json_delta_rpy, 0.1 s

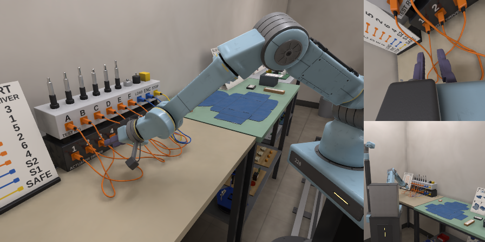R 805 -109 981, 79 -38 -47, -60 -58 -55, 24. Base. Camera 733 525 1325, -20 -89 -41, -98 22 1

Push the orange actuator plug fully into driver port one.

{"arm": {"position": {"x": -13.7, "y": 2.9, "z": 13.2}, "rotation": {"roll": -0.5, "pitch": 3.5, "yaw": 0.8}}}
